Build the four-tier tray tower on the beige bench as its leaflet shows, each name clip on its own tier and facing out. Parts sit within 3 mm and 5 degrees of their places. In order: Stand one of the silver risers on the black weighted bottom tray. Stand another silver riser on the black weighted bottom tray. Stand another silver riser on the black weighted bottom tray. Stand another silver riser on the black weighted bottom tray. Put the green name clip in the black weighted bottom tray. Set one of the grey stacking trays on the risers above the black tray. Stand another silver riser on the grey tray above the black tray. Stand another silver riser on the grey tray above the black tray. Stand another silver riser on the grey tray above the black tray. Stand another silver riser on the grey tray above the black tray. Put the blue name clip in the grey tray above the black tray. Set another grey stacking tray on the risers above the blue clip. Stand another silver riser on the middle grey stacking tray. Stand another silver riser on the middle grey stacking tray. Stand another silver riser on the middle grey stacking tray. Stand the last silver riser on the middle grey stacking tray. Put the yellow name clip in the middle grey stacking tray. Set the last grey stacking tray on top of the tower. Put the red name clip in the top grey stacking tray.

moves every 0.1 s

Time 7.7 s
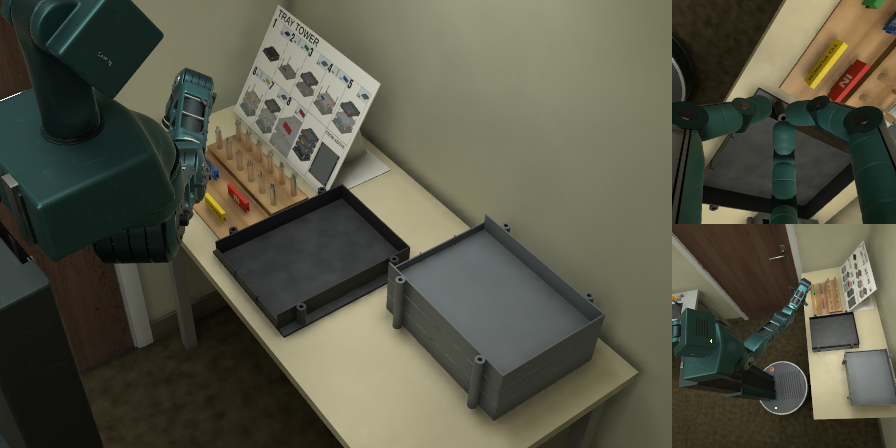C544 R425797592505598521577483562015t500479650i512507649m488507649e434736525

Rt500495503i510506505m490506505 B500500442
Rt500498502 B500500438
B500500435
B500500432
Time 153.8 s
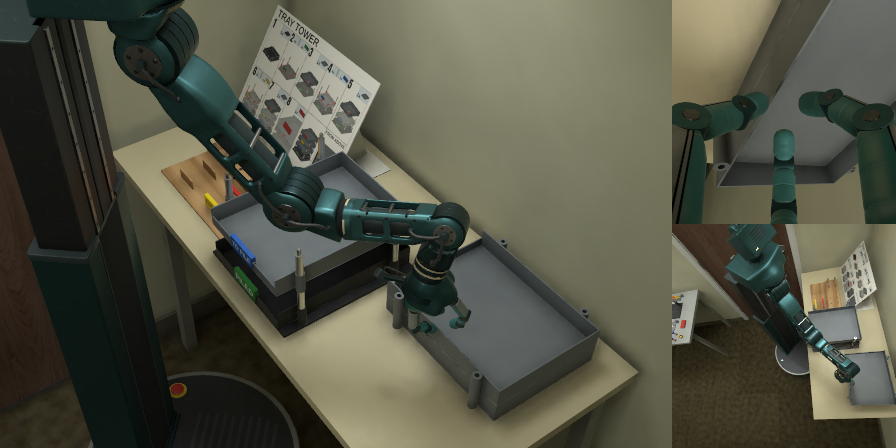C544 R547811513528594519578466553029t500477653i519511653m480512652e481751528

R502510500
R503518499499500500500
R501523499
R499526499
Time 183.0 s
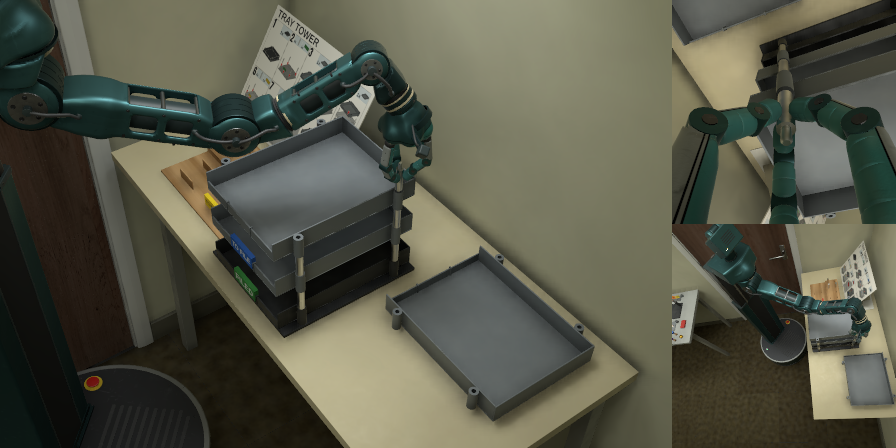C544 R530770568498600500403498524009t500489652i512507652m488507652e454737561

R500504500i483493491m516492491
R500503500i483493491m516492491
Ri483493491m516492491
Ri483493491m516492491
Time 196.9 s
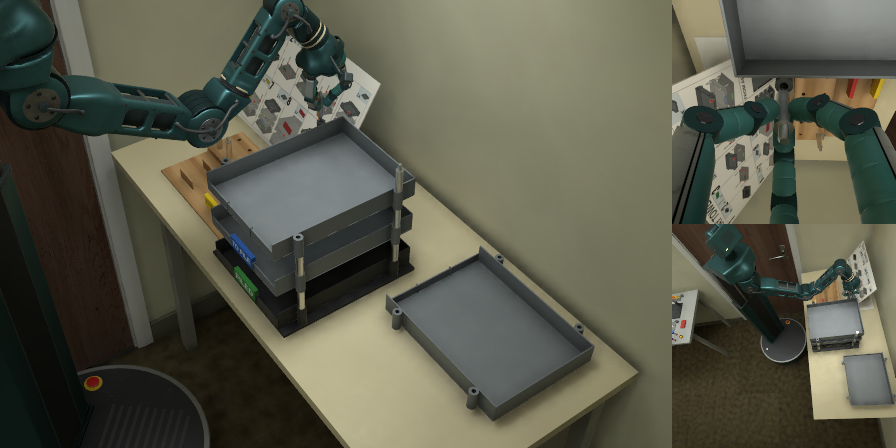C544 R491768623498600509400498493009t500487651i511506652m489506651e434753588

R500506500
R500508500
R500510500
R501500501
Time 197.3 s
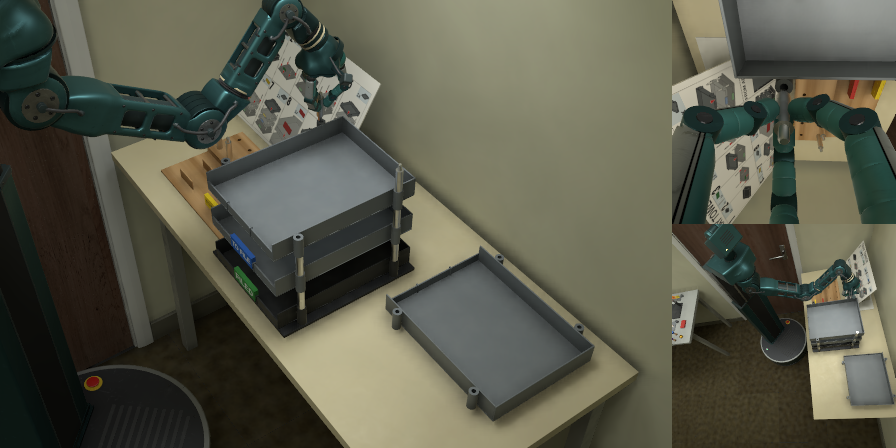C544 R491768623498600510400499493009t500487651i511506652m489506651e434754588

R501500501m514491492
hold
hold
hold
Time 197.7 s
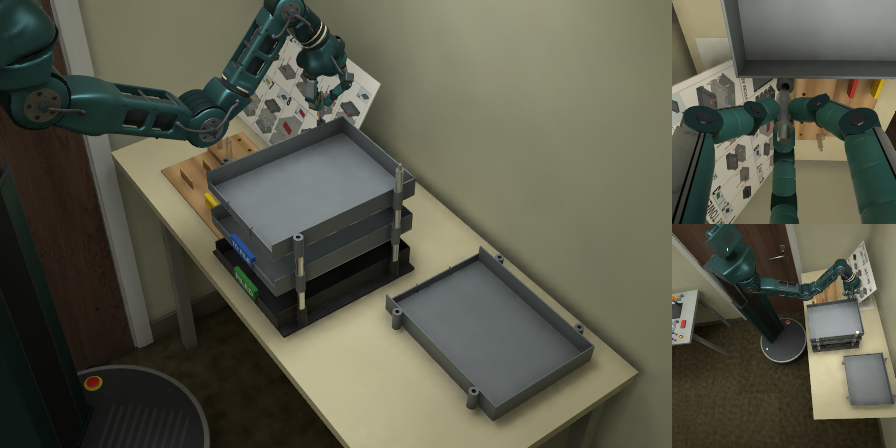C544 R491768623497600509400498493010t500487651i511506652m489506651e434753588

hold
R500497500
R500493500
R500491500
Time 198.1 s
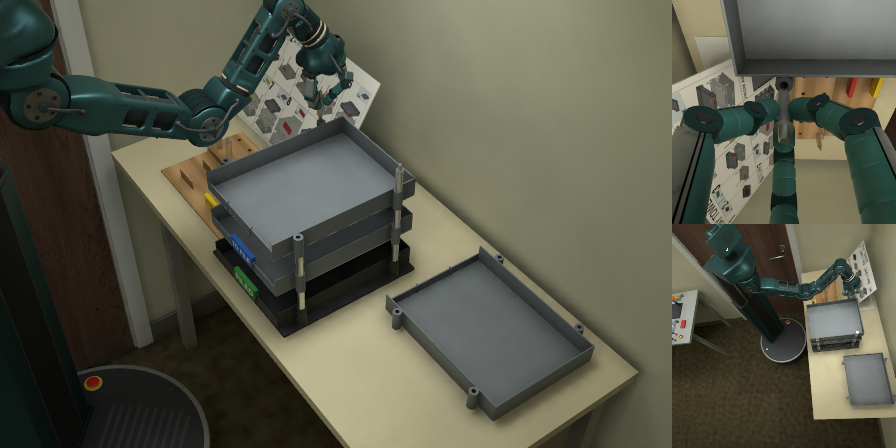C544 R491766623497600509400498493010t500487651i511506652m489507652e434752588

R500491500500499501500
R500493500500498501500
R501496500500497501500
R501499500500497502500
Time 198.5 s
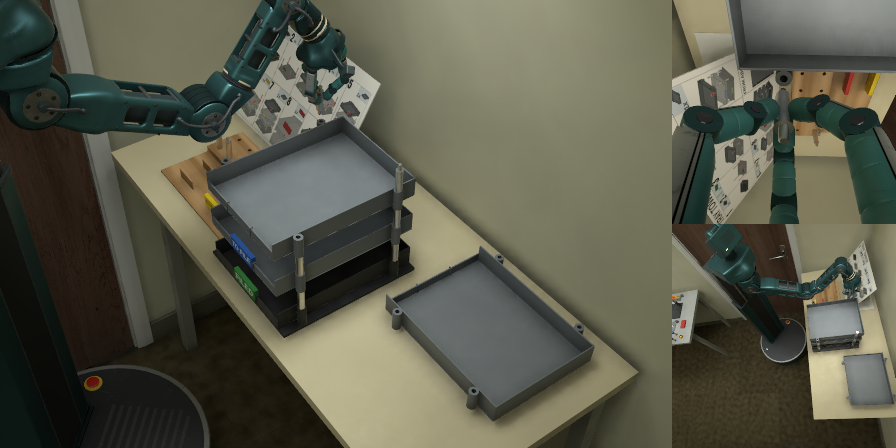C544 R491764623496600509401497490010t500487651i511506652m489507652e436750589

R501499500500498502500m514491492
Rm514490492
Rm514490492
Rm514490491
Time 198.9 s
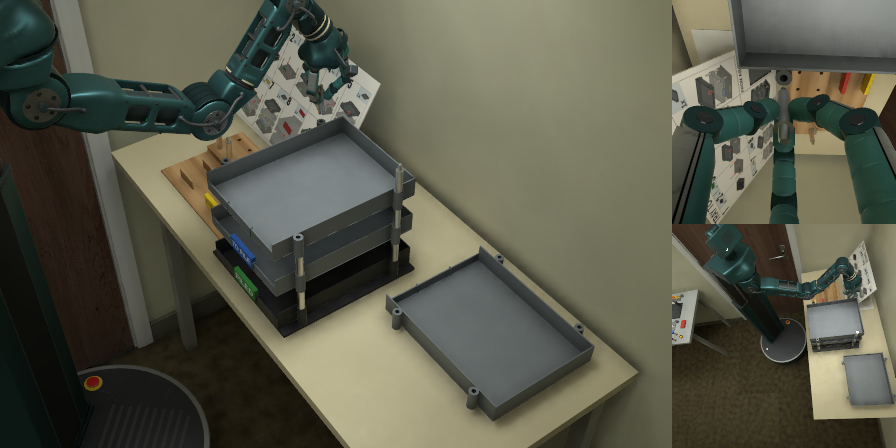C544 R491763623494599509401495488010t500487651i511506652m489507652e437749589

Rm514490491
Rm514490491
R500502501498501499500m514490491
R500503501497501498500m514490491
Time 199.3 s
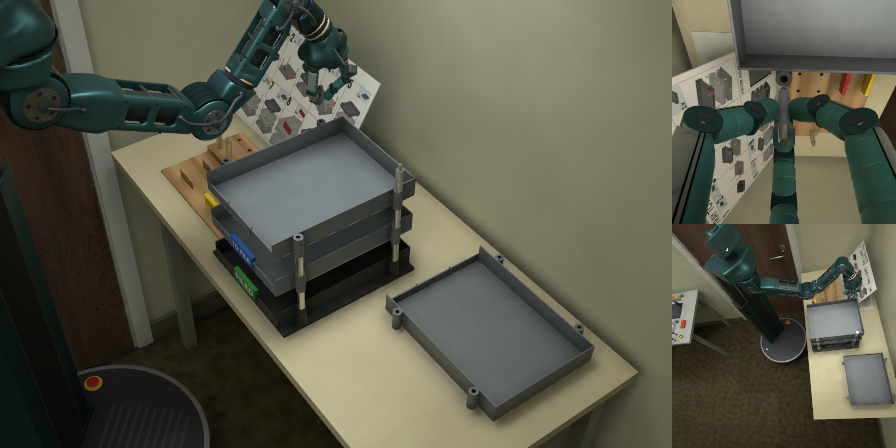C544 R491764624495600507401496489010t500487651i511506652m489506652e436749589

R499504501496502498500m514490491
R499504501496502499500m514490491
R499504501496502499500m514490491
R500503500496502498500m514490491
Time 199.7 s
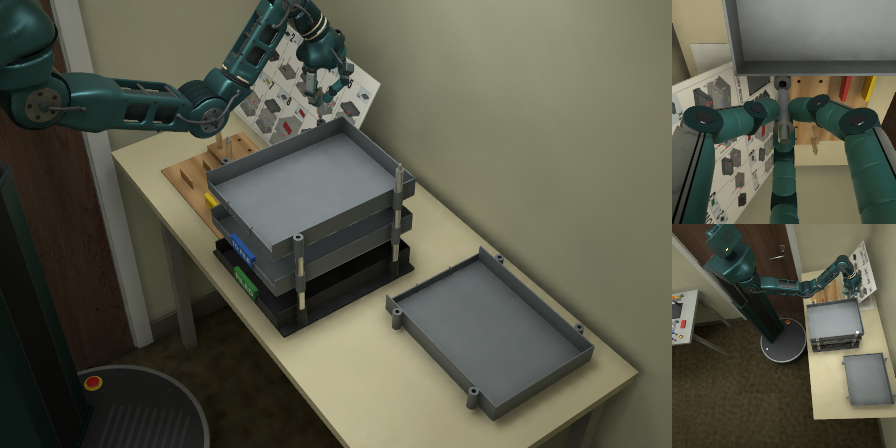C544 R491766624497600501400497492010t500487651i511506652m489506652e435750591

R500504500m514490491
R500504500m514490491
R500504500m514490491
R500503500m514490491
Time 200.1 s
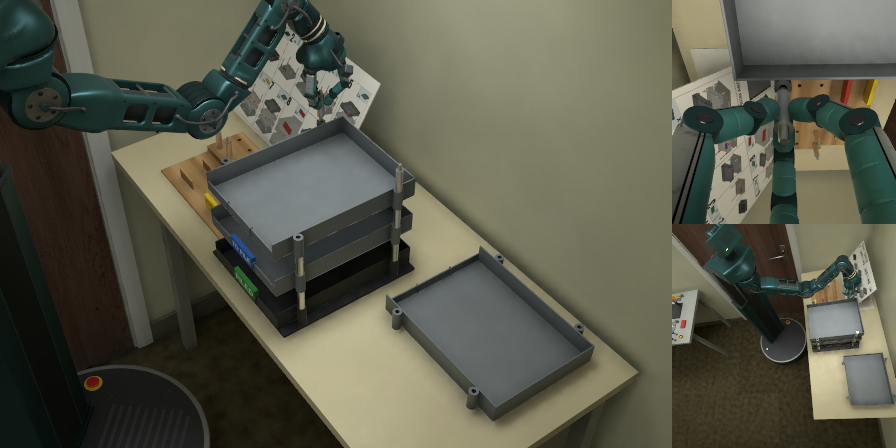C544 R491767624498600500400498493010t500487651i511506652m489506652e434750591

R500502500m514490491
R500502500m514490491
R500503499500501500500m514490491
R500505499m514490491
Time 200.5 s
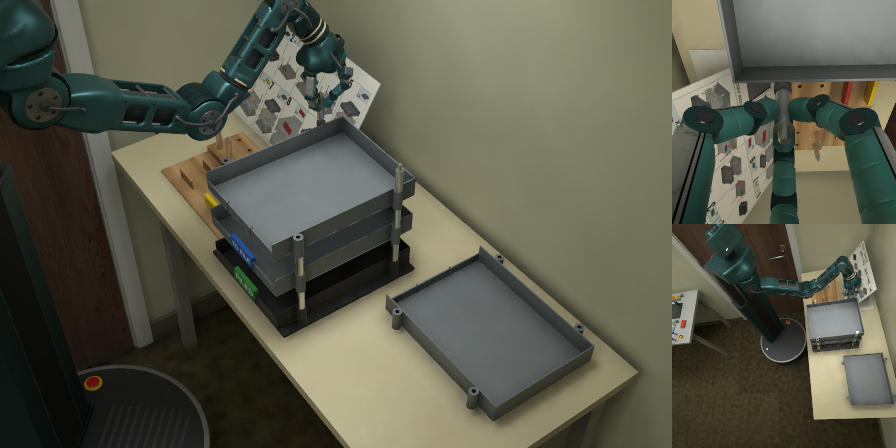C544 R491769624498600500400498494010t500487651i511506652m489506652e433751591

R500505500m514490491
R500504500m514490491
R500504500m514490491
R500504500m514490491
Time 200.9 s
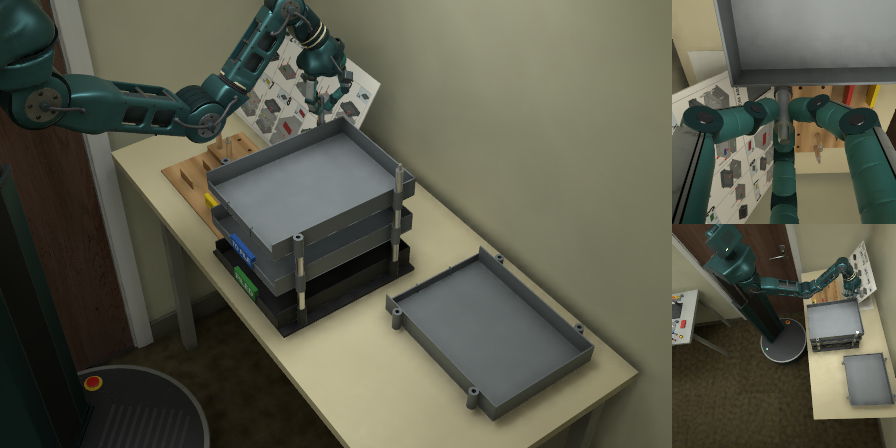C544 R491771624498600500400498494010t500487651i511506652m489506652e433752591

Rm514490491
R499501500m514490491
Rm514490491
Rm514490491
R500501500t500508496i489493493m511492493
Rt500503499i496498498m504497498
Rt500499500i501500500m499500500
Rt500499500m499501500
Rt500498500i501501500m499501500
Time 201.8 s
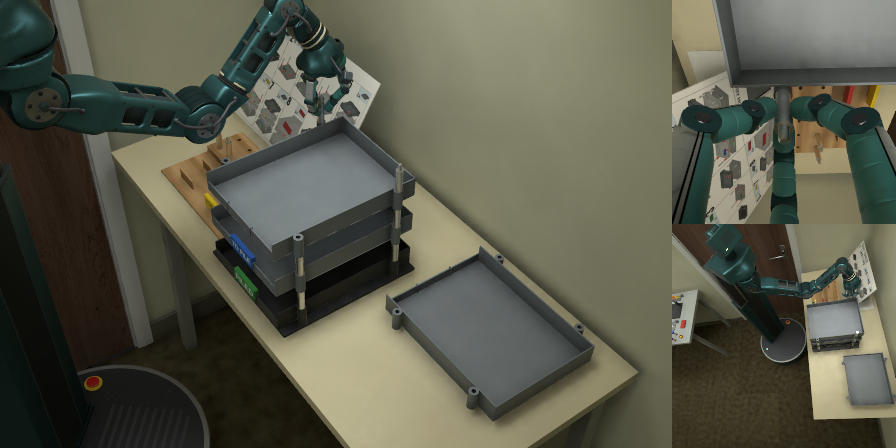C544 R491771624498600500400498494013t500485652i513507652m487507652e433753591

Rt500498500i502501500m498501500
Rt500496500i504502500m497502500
Rm497502500
Ri503502500m497502500
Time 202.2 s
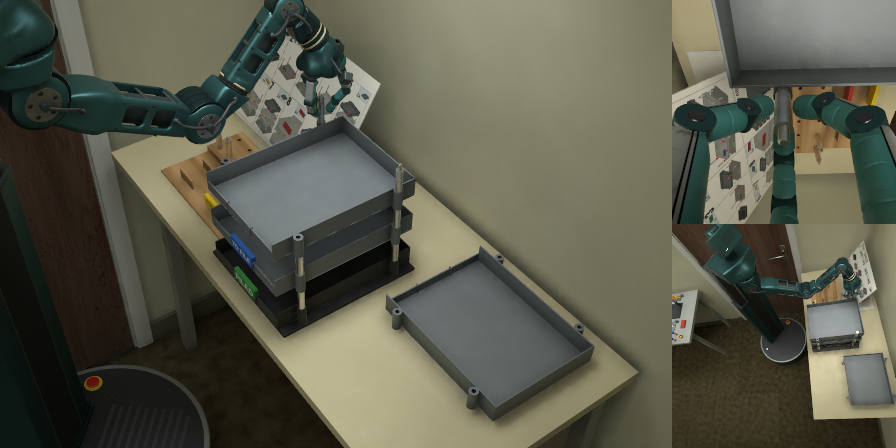C544 R491771624498600500400498494020t500481652i516509652m485509652e433753591

hold
Rt500499500m498501500
Ri501501500
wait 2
R500490500t500498500i502501500m499501500
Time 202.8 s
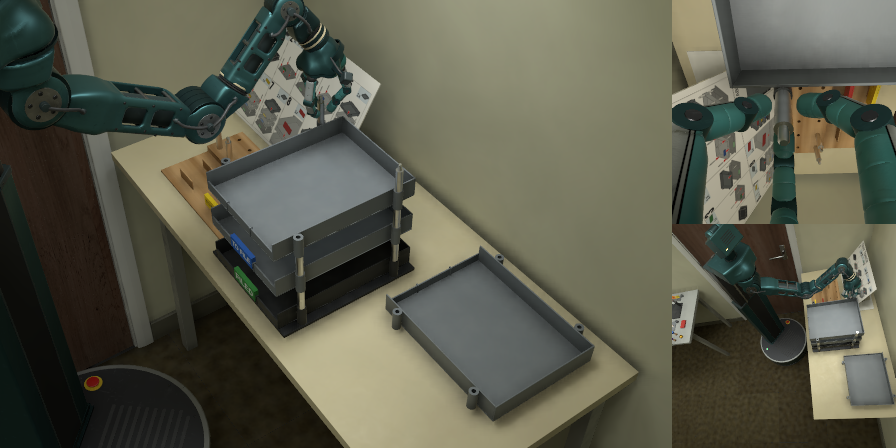C544 R491771624498600500400498494025t500480652i518510652m482510652e433753591

R499480501t500498501
R494472507500499499500
R487471515499499498500
R477484525499499497500
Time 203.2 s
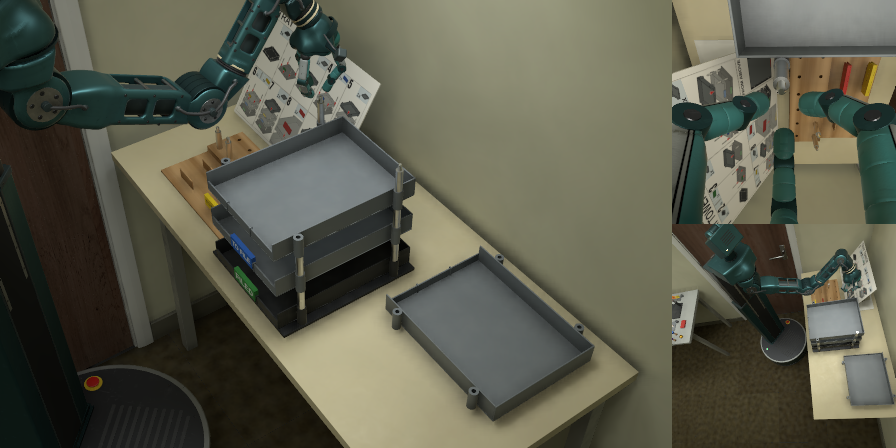C544 R487760628500600499400500493028t500478653i519511652m481511652e433747595

R468502532498499498500
R465517533
R466526530499501501500
R468531526499502501500
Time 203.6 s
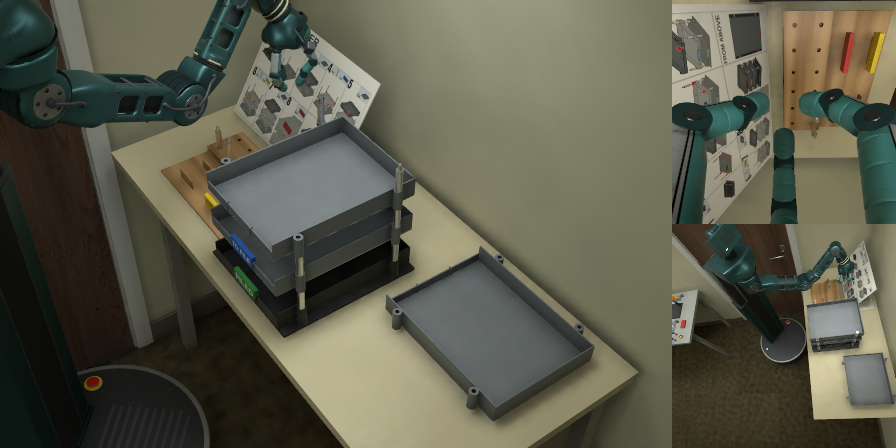C544 R472768642501600497400501493028t500478653i519511652m481511652e423751602

R469533524499501501500
R468534523
R468533523499501501500
R468534523
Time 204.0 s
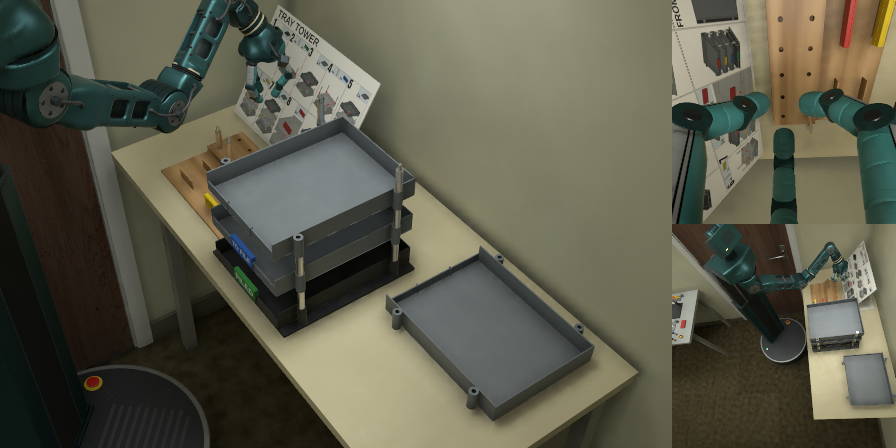C544 R458783652500600496400499494028t500478653i519511652m481511652e412758605

R469535523
R469535522501500500500
R469534521
R468535521502500500500
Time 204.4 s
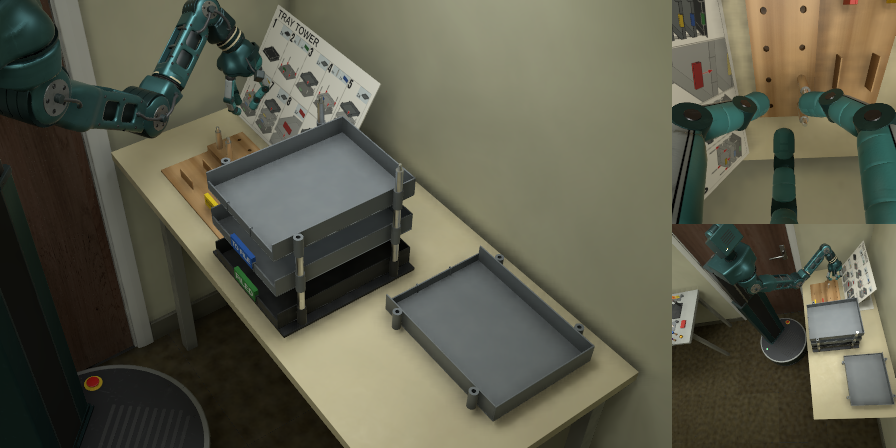C544 R444798662500600496400499495028t500478653i519511652m481511652e403762606

R468535521
R469533520502499500500
R471530518503499500500
R477523513
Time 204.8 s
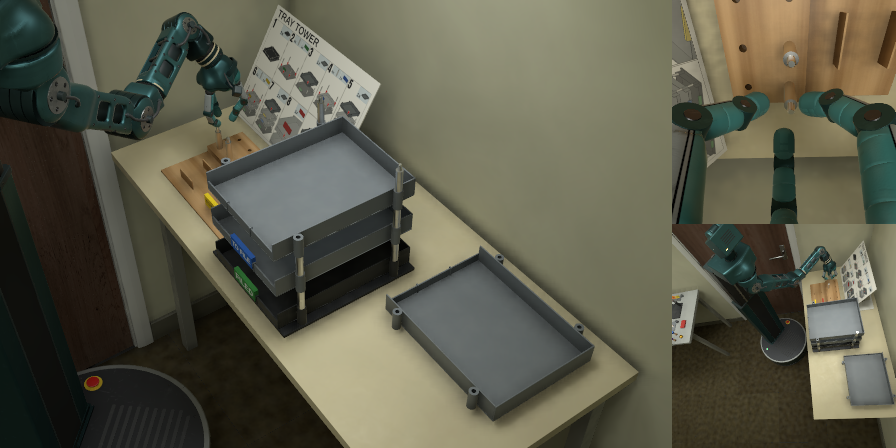C544 R431812670500600499400500494028t500478653i519511652m481511652e395765607

R485515508
R493507504501500500500
hold
hold
R501500500
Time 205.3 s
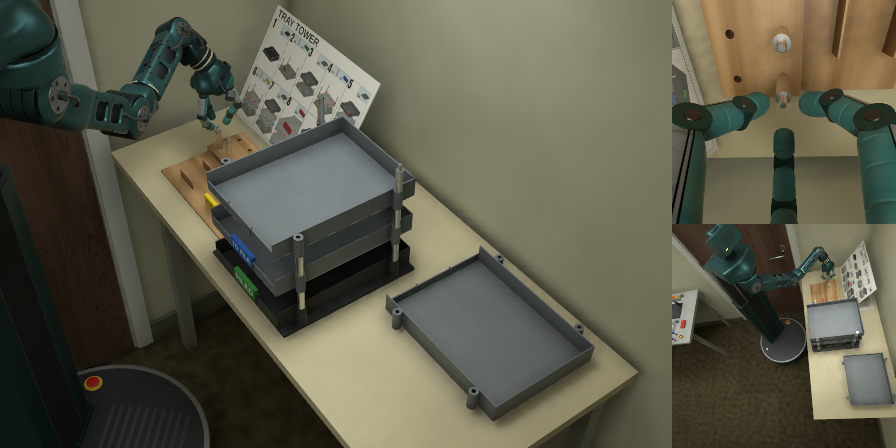C544 R428815672500600500400500494028t500478653i519511652m481511652e392765608

hold
R500501500
R500506500
R501513500
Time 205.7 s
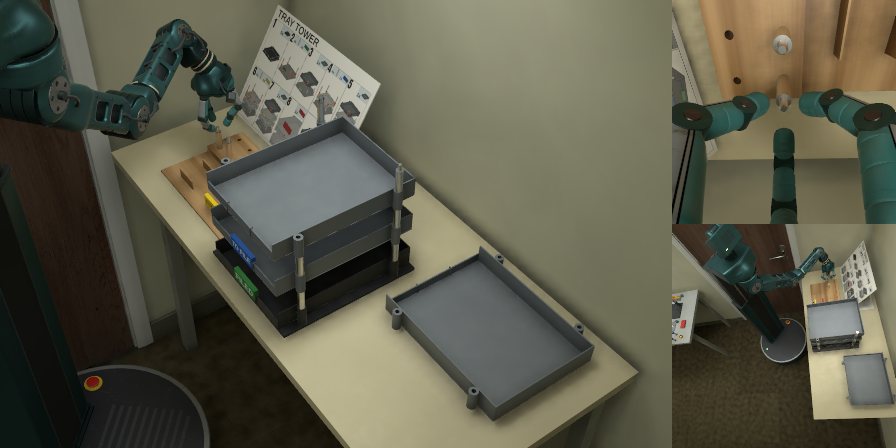C544 R428817672500600500400500494028t500478653i519511652m481511652e392765608

R501517500
R501519500
R500518500
R500514500
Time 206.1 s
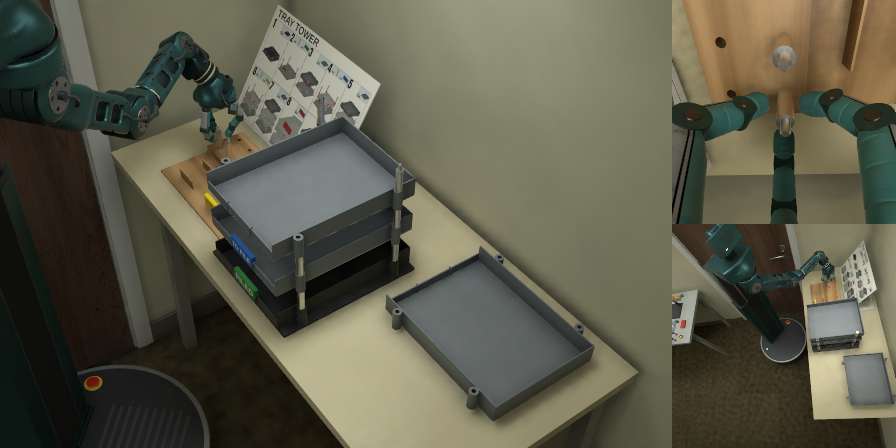C544 R429825672500600500400500494028t500478653i519511652m481511652e393765608

R500507500
R500502500
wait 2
Rt500503500i498499500m502499500
Rt500506500i496498500m504498500
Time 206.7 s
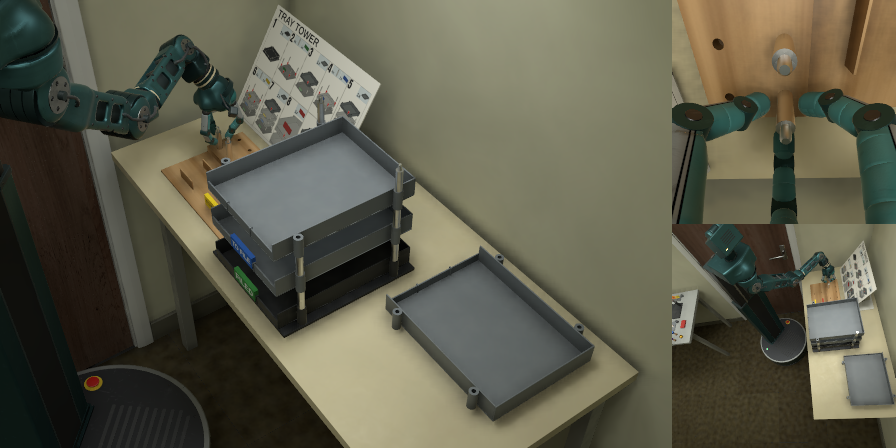C544 R429826672500600500400500494026t500479653i519511652m482510652e393765608

hold
Rt500506500i496498500m504498500
Rt500505500i496498500m504498500
Rt500506500i496498500m504498500
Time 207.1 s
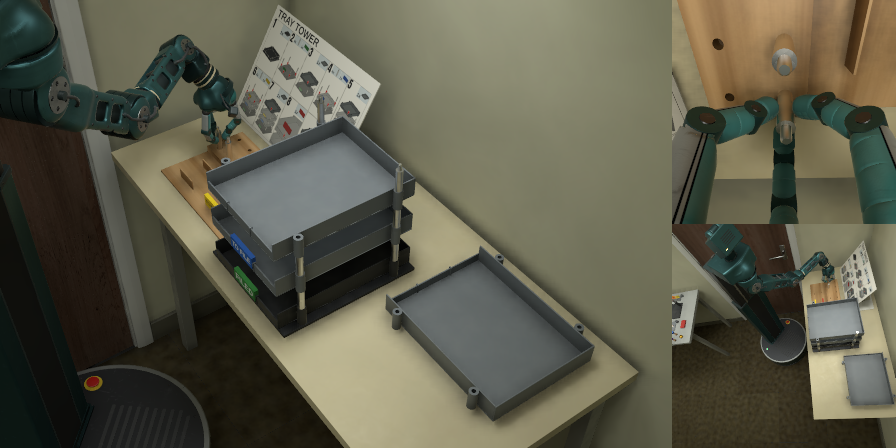C544 R429826672500600500400500494014t500487653i514508652m486508652e393765608

Rt500506500i496498500m504498500
Rt500502499i499499499m501499499
Rt500506497i493496496m508496496
Rt500510494i486492492m514492492
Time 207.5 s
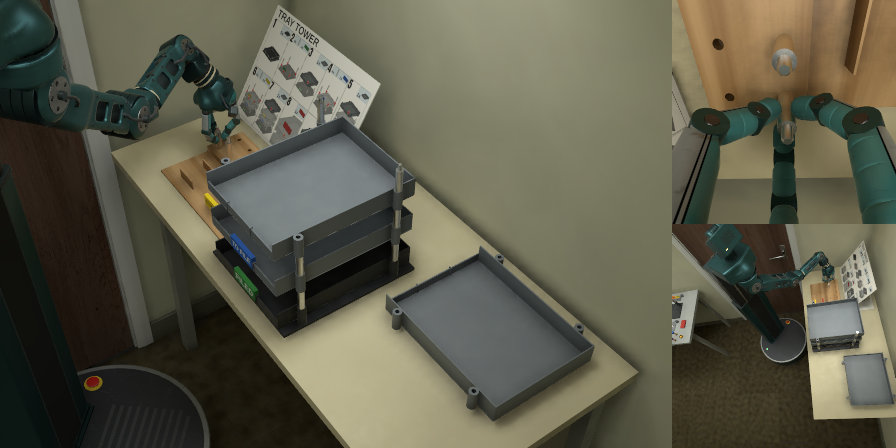C544 R429826672500600500400500494011t500489653i513508652m487507652e393765608

Rt500513492i483491490m517491490
hold
hold
Rt500511494
hold
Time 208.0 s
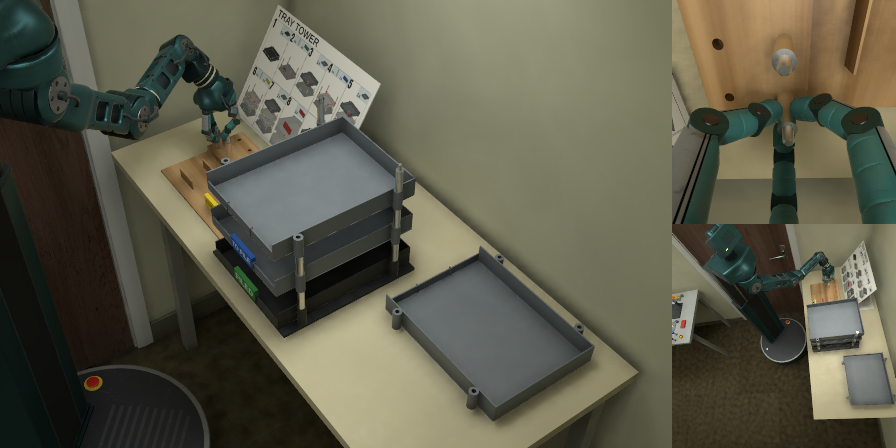C544 R429826672500600500400500494009t500489652i512507652m488507652e393765608

R500498500
R500490500
R500481499
R499471495501500502500
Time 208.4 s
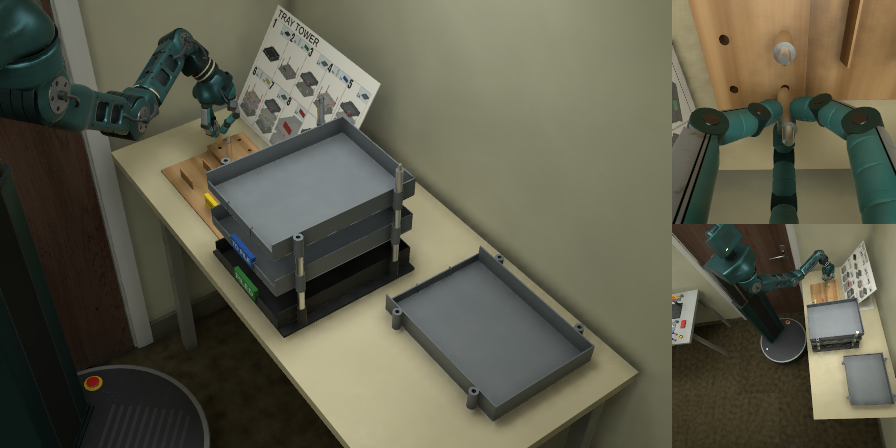C544 R429820672499600500400499494009t500489652i512507652m488507652e392765607

R498465488503501504500
R499468476504503506500
R501475467503504508500
R502483469502503507500
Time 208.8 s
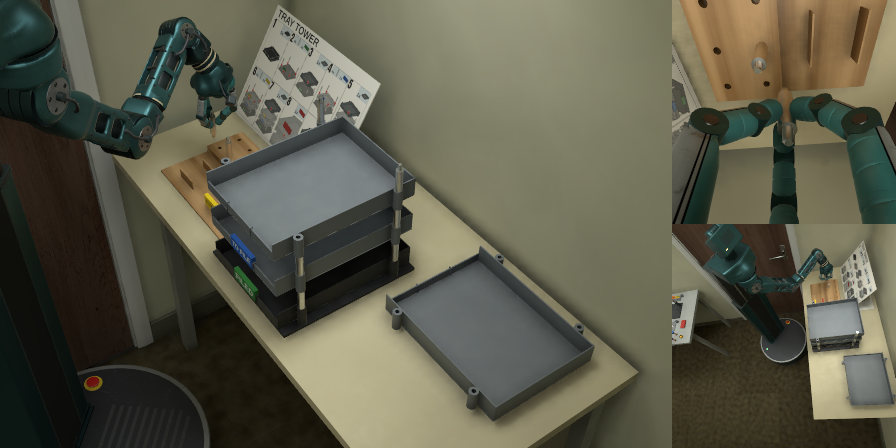C544 R428807661490599507400491498009t500489652i512507652m488507652e394771600

R502490478501501504500
R501496489500501502500
hold
hold
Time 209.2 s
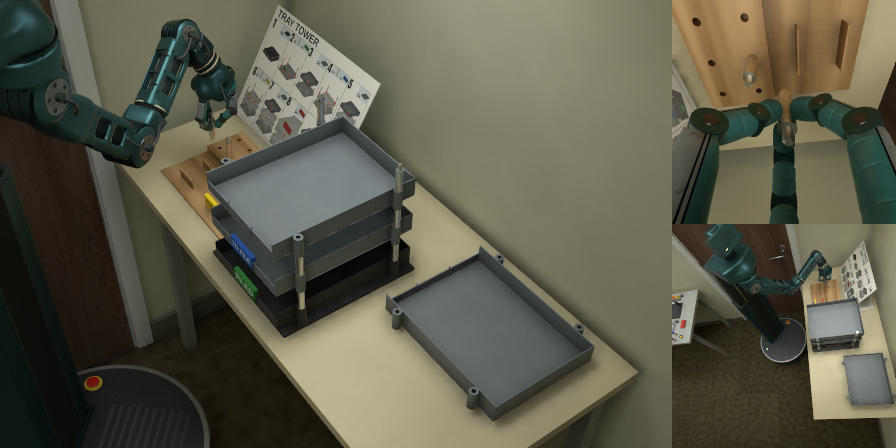C544 R428806657488599507401488499009t500489652i512507652m488507652e395774597

hold
hold
R500498500
R500493500e500494500
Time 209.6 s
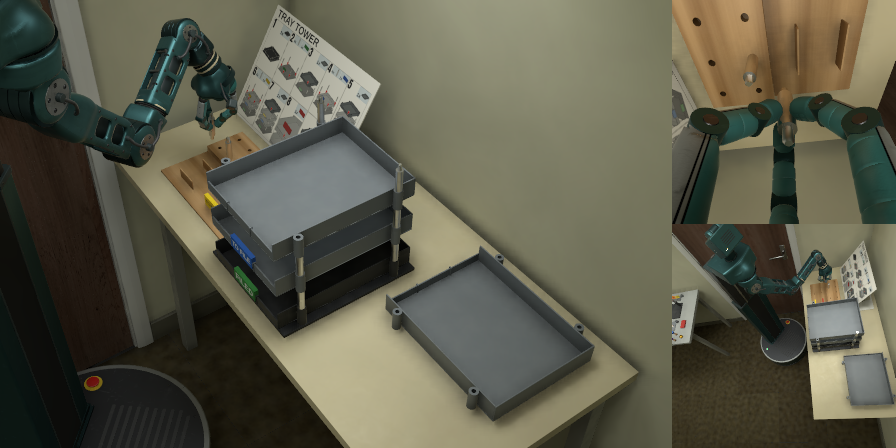C544 R429805657488599507401488499009t500489652i512507652m488507652e395774597

R500487500e500487499
R500481500e500481499
R500477499e500479500
R500474500e501478501
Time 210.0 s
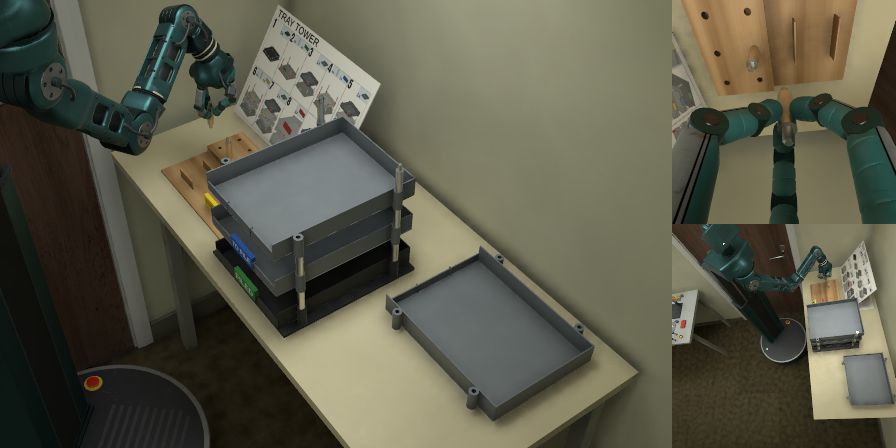C544 R429796657488599507401488499009t500489652i512507652m488507652e395766597

R500476500e500479501
R500480500e500480500
R500481500i484492491m517492490e500480499
R500480499i484492491m517492490e500480499
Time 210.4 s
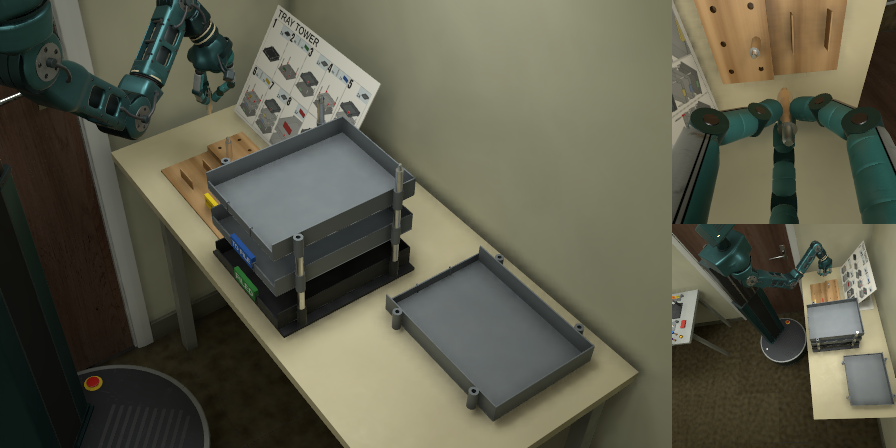C544 R429787657488599507401488499009t500489652i512507652m488507652e395757598

R500480499i484492491m517492490e500480499
R500480500i484492491m517492490e500480500
R500481500i484492491m517492490e500480500
R500479500i484492491m517492490e500480500
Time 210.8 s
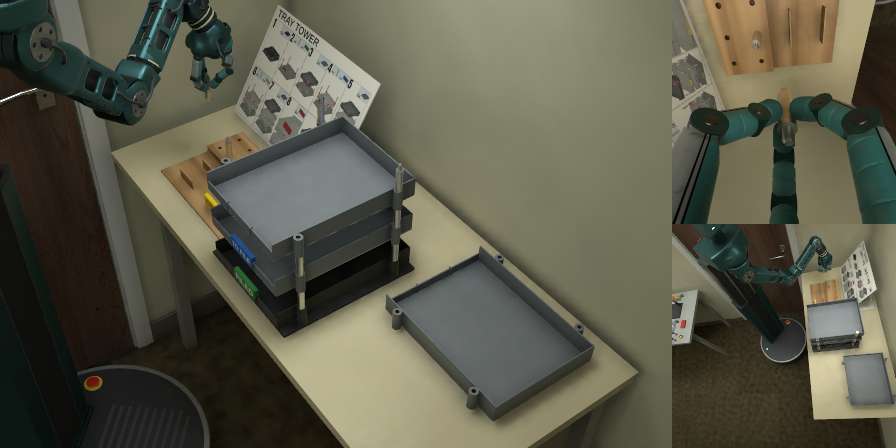C544 R429778657488599507401488499009t500489652i512507652m488507652e395748598

R500480500i484492491m517492490e500480500
R500480500i484492491m517492490e500480500
R500482500t500510495i484492491m517492490e499481499
R500486500i484492491m517492490e499482498
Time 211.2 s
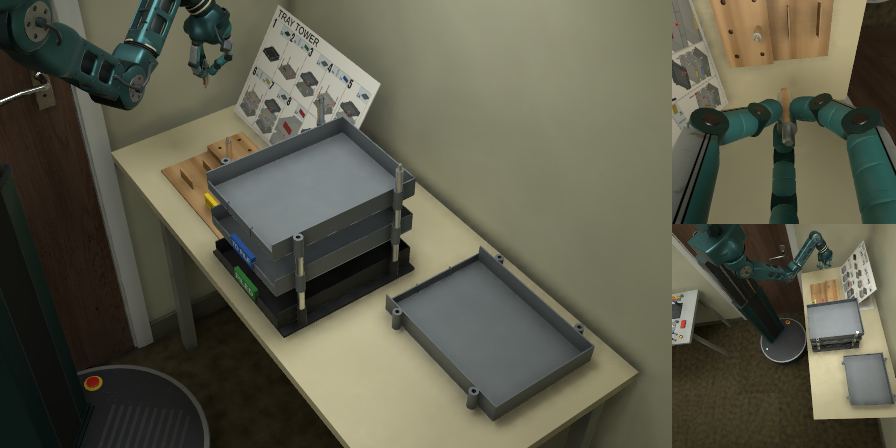C544 R429769657488599507401488499009t500489652i512507652m488507652e395739598

R500492499i484492491m517492490e499489498
Ri484492491m517492490
Ri484492491m517492490
R500499501i484492491m517492490
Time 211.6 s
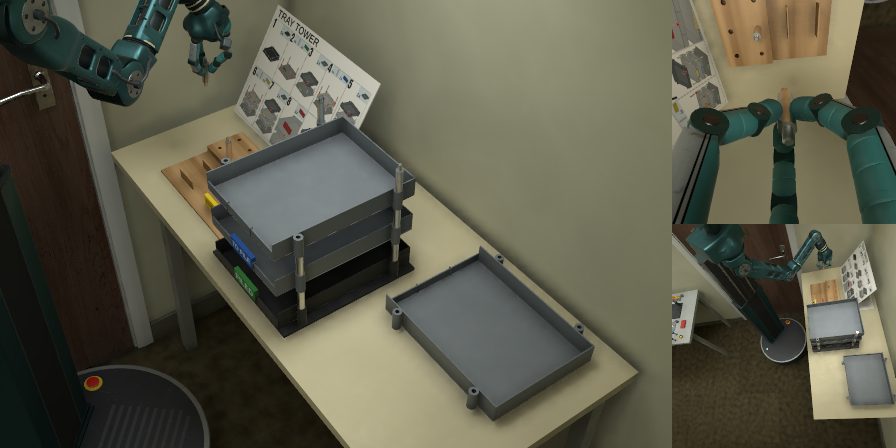C544 R429768657488599507401488499009t500489652i512507652m488507652e395736597

Ri484492491m517492490
Ri484492491m517492490
R502499495i484492491m517492490
R506498487500501499500i483492491m517492490
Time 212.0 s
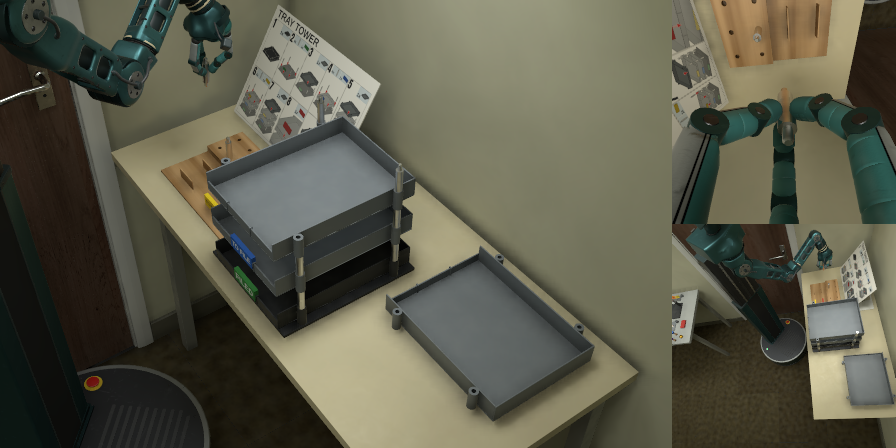C544 R429768656488599507401488499009t500489652i512507652m488507652e395737597

R512496476499502499500i483492491m517492490
R518495465499503499500i483493491m517492490
R521494458499503499500i484493491m517492490
R523493455498504498500i483493491m517492490
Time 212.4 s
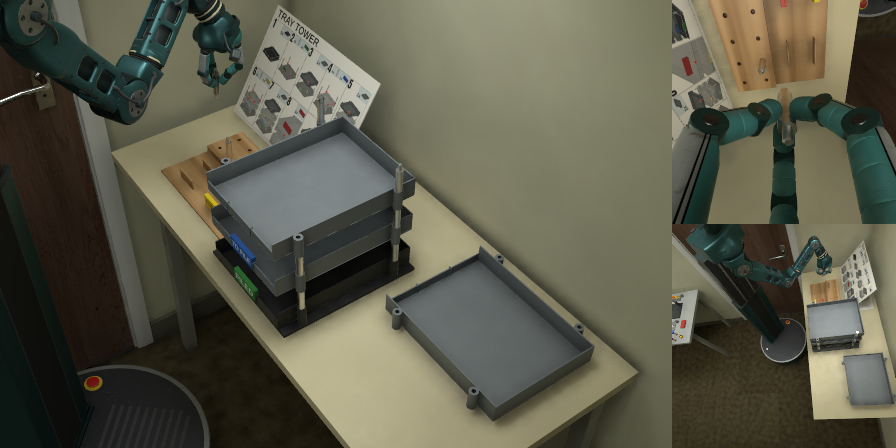C544 R437766640491599507401490504009t500489652i512507652m488507652e397741589

R523493454498504498500i483493491m517492490
R522494454499504498500i483493490m517492490
R522494454499504498500i483493490m517492490
R522494454499505498500i483493490m517492490
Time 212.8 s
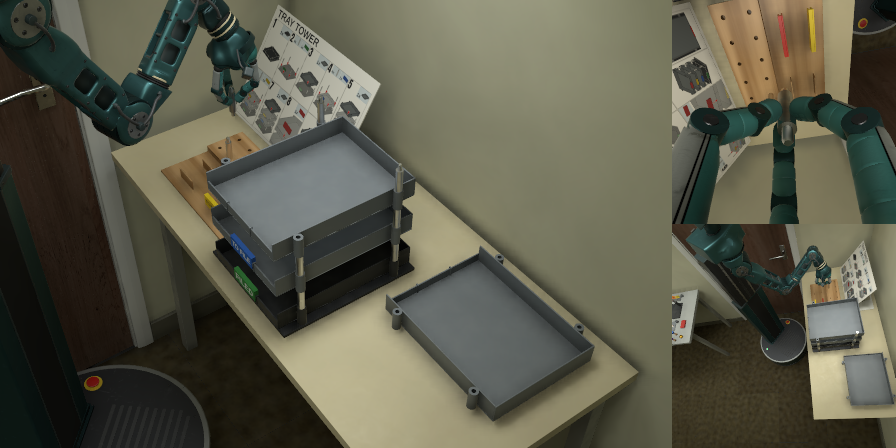C544 R448763620494600506401494510009t500489652i512507652m488507652e400745579

R521494453499505498500i484493491m517492490
R521494453498505498500i484493491m517492490
R521495453498506498500i484493491m517492490
R521496453499506499500i483493491m517492490
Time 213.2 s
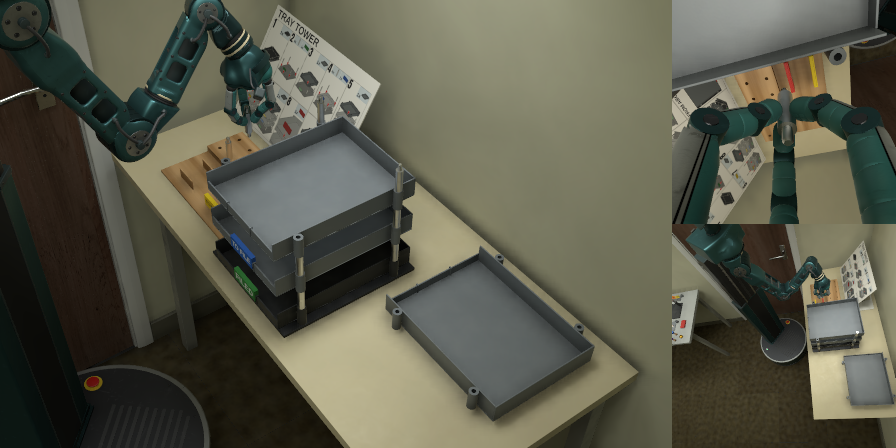C544 R457761599497600505402496519009t500489652i512507652m488507652e403747571

R521497453498506499500i483493491m517492490
R520497453498507499500i483493491m517492490
R520498453498507499500i483493491m517492490
R520499452498507500500i483493491m517492490
